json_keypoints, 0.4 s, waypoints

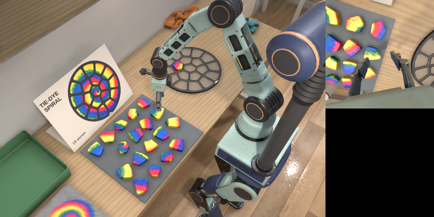R 466 51 77, 0 0 -100, 50 -87 0, 75. Base. Camera -95 760 1224, 36 -47 -80, -79 -61 0
{"arm": {"points": [465.4, 50.7, 196.7, 442.1, 91.9, 76.6, 489.2, 9.2, 76.8]}, "base": [0.0, 0.0, 0.000]}

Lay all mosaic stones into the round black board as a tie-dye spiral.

{"arm": {"points": [452.9, 88.5, 182.3, 421.6, 125.0, 62.5, 483.3, 52.6, 62.2]}, "base": [-0.2, 0.0, 0.000]}
